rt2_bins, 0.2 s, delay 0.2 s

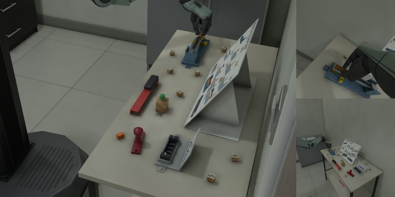R 718 464 73, 5 1 -100, 99 -15 5, 2, tips 19 41 149, 21 71 150, 8 54 76, -13 52 67. Base. Camera 900 -1191 911, -20 78 -60, 96 26 2

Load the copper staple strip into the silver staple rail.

0 128 128 128 128 128 128 240 127 126 128 127 132 128 128 128 128 128 128 128 128 128 128
